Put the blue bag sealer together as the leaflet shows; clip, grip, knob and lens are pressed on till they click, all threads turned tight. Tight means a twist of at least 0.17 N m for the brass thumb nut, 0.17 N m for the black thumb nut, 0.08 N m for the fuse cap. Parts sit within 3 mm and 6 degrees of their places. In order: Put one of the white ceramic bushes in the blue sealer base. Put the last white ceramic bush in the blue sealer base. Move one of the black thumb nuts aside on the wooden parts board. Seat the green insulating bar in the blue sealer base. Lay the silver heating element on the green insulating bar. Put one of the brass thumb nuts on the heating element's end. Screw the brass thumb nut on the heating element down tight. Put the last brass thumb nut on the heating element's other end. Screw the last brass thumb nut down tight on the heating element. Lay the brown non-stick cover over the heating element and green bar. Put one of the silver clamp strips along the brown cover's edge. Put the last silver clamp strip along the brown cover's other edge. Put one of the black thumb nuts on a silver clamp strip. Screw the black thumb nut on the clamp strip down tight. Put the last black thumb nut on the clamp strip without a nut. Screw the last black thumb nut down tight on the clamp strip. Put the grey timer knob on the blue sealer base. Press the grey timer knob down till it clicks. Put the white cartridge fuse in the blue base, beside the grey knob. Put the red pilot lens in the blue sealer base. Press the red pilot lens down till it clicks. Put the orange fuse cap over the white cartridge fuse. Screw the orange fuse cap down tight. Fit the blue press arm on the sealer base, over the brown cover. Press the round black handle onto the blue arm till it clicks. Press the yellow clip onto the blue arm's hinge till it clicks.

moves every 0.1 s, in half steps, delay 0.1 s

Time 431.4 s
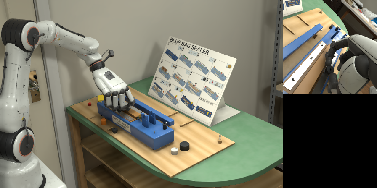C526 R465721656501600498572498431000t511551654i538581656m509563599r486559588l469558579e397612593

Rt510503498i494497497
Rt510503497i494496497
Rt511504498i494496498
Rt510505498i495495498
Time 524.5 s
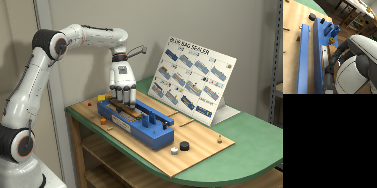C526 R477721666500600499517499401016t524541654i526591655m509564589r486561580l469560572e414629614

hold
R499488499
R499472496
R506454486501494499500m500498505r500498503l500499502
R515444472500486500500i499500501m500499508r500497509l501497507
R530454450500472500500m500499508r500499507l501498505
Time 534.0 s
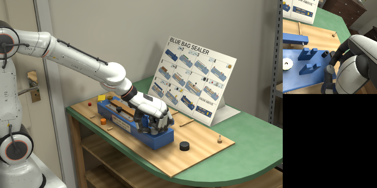C526 R501724613502600500600498501012t524543655i525587656m509564589r486561580l469559572e389606566

hold
Rt501503499i501497499
Rt499500500i500499500
Rt500499500i500501500
Rt500498500i500502500
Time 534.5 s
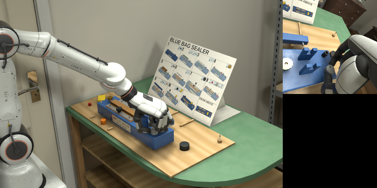C526 R501723613502600500600498500012t524542655i525588657m509564589r486561580l469559572e389606566

Rt500498500i500502500
Rt500497500i500503500
Rt500496500i499505500m500498506r500499502l501498504
Rt500498500m500497510r500497509l500498504
Rm500497511r500499507l501497505
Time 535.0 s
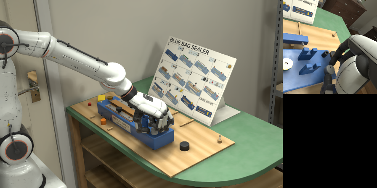C526 R501723613502600500600498500019t524538655i524593657m509563593r486560581l469558574e389606566

Rm500500509r500499504l501499507
Rm500501506r500500503l501499505
Rl500500505
R500496500m500500502r500500503
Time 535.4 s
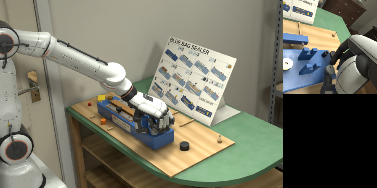C526 R501723613502600500600498500019t524538655i524595657m509562603r486558588l470556581e389606566

R499490499r500500503l501500502
R499484499r500500503
R499476499r500499502
R499480499r500499502
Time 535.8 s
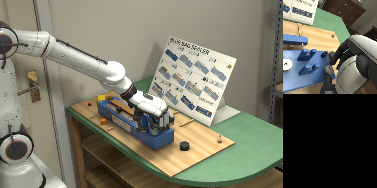C526 R501722613502600500600498500019t524538655i524595657m509562605r486558592l470556584e388606566

R499490499
hold
R500498500
hold
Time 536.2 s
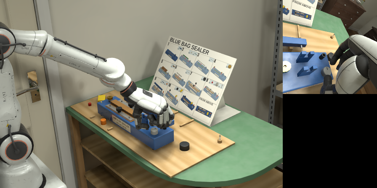C526 R501719613502600500600498500019t524538655i524595657m509562605r486557594l470556584e387605565

Rt501505500i501494500
hold
Rt500504500i500494500
Rt500502500i501494500
Rt500502500i501494500
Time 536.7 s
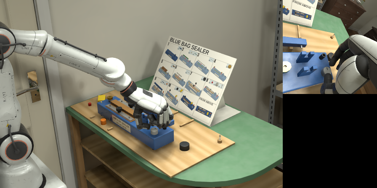C526 R501719613502600500600498500012t525542655i525589657m509562605r486557594l470556584e387605565

Rt500502500i501494500
Rt499504500i500494500
Ri500494500
Rt500504500i501494500
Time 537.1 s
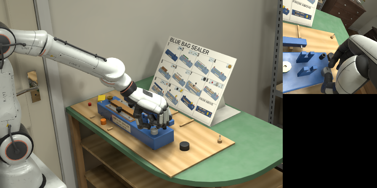C526 R501719613502600500600498500004t524546655i526581657m509562605r486557594l470556584e387605565

Rt501505500i501494500
Ri500496499
Rt500505499
Rt500505499
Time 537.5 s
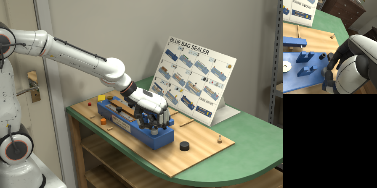C526 R501719613502600500600498500000t525551655i527575657m509561605r486557594l470556584e387605565

Rt500505500i500499500
Rt500504500
Rt500504500
Rt500502499i501496498
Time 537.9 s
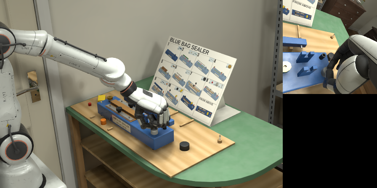C526 R501719613502600500600498500000t525557655i526575657m509561605r486557594l470556584e387605565

R504500499t501505497i502493496m500499495r500500496l500500496
R513502502t500501499i500497498l501500496
R514504500i500498499m500500495r500500496
R507506499m500500496r500500496l500501497
R501508499m500501497r500501496
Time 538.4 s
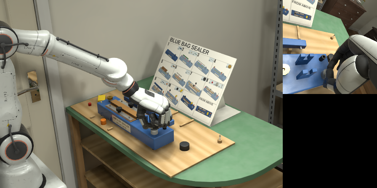C526 R503720613502600500600498501000t524556654i527574657m509561600r486557590l470556581e389606566

R499512499t501506497i501494497
R499516499t502516492i503486491m500501499r499501499
R497520497t504524487i505478485m500501497r499501498l500501498
R497522497t504524487i505477485m500500496r500501496l501501497
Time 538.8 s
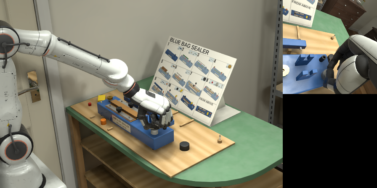C526 R503720614503600501600497501000t524558653i527573655m509562597r486558586l470557578e389606566

R497522497i505478486m500500496r500501496l501501497
R496522496m500500496r500501496l500501497
R496522496m500501497
Rm500501497r499502498l500501498
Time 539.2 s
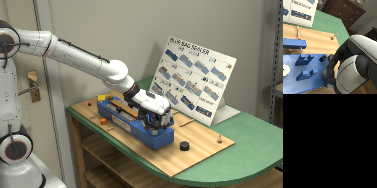C526 R503721614503600501600497501000t524559652i527572654m510563591r486559581l469558574e390606567

Rr499502498
hold
R496518496
R496508496
R496498496
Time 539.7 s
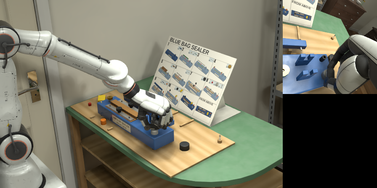C526 R503721614503600501600497501000t524559652i527572654m510563589r485561580l469559572e390606567

R496490496
R497484497m500501500
R499480499
R500484500
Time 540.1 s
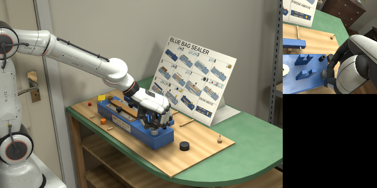C526 R503718613502600500600498500000t524559653i527573655m510564589r485561580l469559572e388606566

hold
hold
R499500499
Rt504520488i505480486m500500498r500502498l500501499
R499496499t503516490i504484489m499500500r500501499
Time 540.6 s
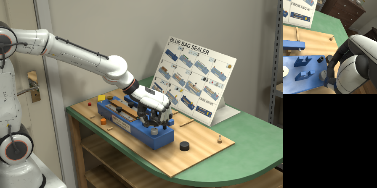C526 R503717613502600500600498500000t524559653i527573655m510564589r485561579l469560572e388606565

R500490500t501501497i501499496m499498506r500500504l500500503
R500480497t500484502i498518500m499498512r500498508l502495508
R500468492t500478502i498524502m500498515r501496514l501496511
R500460486t500481503
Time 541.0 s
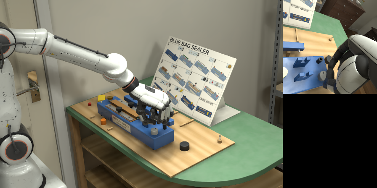C526 R503714613502600500600498500000t524551653i526583654m509562597r486560585l469557578e387605565

R499460484i499509502r500498505l501500505
R499468487t500499500i499502500m500501502r499500502l501500502
R499482493i499499500
Rt500501500
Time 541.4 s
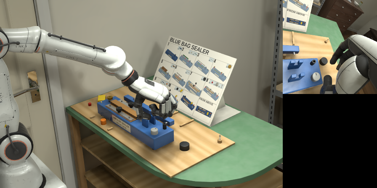C526 R503707610503600500600497500021t524537654i524597657m509562605r486557594l470556584e382605563

R500504500
R500506500
Rt500501500
hold
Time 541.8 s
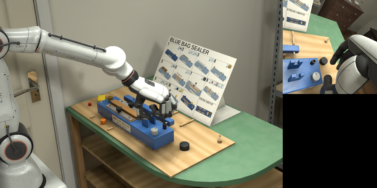C526 R503707610502600500600498500020t524538654i524596657m509562606r486557594l470556584e383605563

hold
R499494499t500504500i500496500
R501490499
R511492500i500496500
R524498502500502500500t500502500i500496500
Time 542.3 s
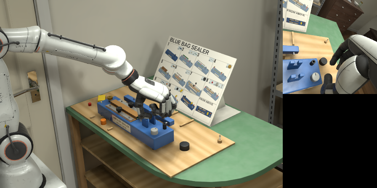C526 R504706610503600500600497500014t524542654i524593657m509562606r486557594l470556584e383605563

R547500503500504500500i500496500
R571500505500504500500t500502500i500496499
R593500508500506500500t500502500
R606500510500506500500t500503500i500498500
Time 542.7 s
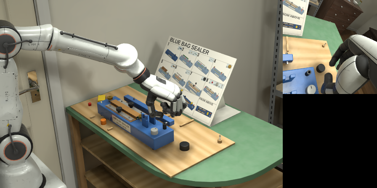C526 R516706611502600500600498498010t524544654i525589657m509562606r486557594l470556584e391606567

R616500509500506500500t500499500i500501500
R617506507500508497500t501504498i501495498m500500498r500500498l501500499
R614520510500508497500t500501500i500499500m500499500r500499500l501500500
R612536510500506497500t500504499i500497499m500500499r500500499l500500499
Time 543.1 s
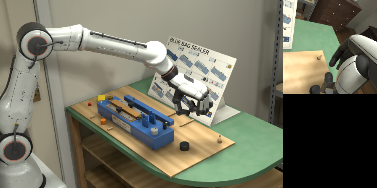C526 R541708614500600499600500493007t525546654i525586656m509562604r486557593l470556584e412611575

R599556508502506496500t501510496i502491495m500500496r500501496l500500497
R582570505500506494500t500501500i500499500m500500501r500501500l500500501
R555570503500504494500t501504499i501496499m500500499r500500499l501500499
R532560502t499494503i498506503m500500503r500500503l501500502
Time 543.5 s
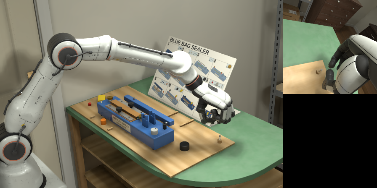C526 R562723616500600499599500489000t525551653i526583655m509561604r486557592l470556583e436625582

R514542500
R503526500r500500502
Ri500502501
hold
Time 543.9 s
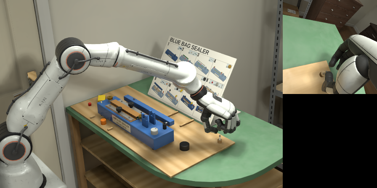C526 R564729616501600500599499488006t524547654i525587656m509562605r486557594l470556584e439628583

hold
hold
R499512499
R497522497500502500500
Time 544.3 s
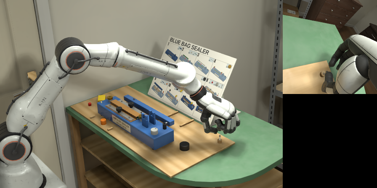C526 R564729616502600500599498488006t524547655i525588657m509562605r486557594l470556584e438628583

R497524497
R499514499
R499508499
R499504499
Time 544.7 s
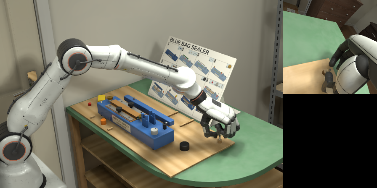C526 R564734616501600500599499488006t524547655i525588657m509562605r486557594l470556584e440629583

R499502499
hold
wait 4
R497496500
hold
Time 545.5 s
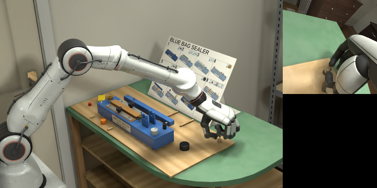C526 R564735616501600500599498488006t524547655i525588657m509562605r486557594l470556584e440629583

hold
hold
Rt500506500i500496500
hold
Ri500496500
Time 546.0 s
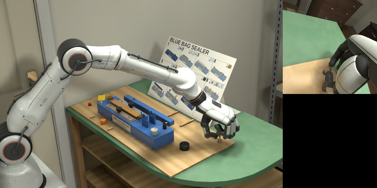C526 R564735616502600500599498488002t524550655i525586657m509562605r486557594l470556584e440629583

Rt500503500i500496500
Ri500496500
Rt500503500i500496500
Rt500503500i500496500
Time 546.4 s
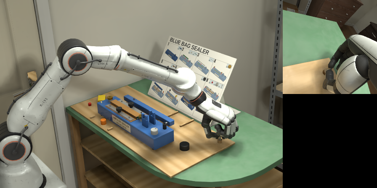C526 R564735616501600500599498488000t524554655i526581657m509561605r486557594l470556584e440629583

Rt500504500i500495500
Rt500500499i500498498
Rt501502498i501497497m500500497r500500497l500500498
Rt501503497i501496496m500499495r500500496l501500496
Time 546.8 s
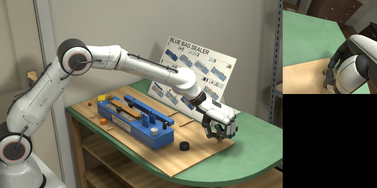C526 R564735616502600500599498488000t524555655i526579657m509561605r486557594l470556584e440629583

Rt501504498i501496498r500500496
Rm500500495r500500496l501501496
Rm500500495r500500496l501501496
Rr500501496
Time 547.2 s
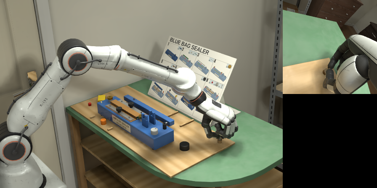C526 R564735616501600500599498488000t524555654i526579656m509561598r486557588l470556579e440629583

Rm500500496r500501496l500501497
Rm500500496r500501496l500501497
R499494499
R499486499m500501497r499501497l500501497
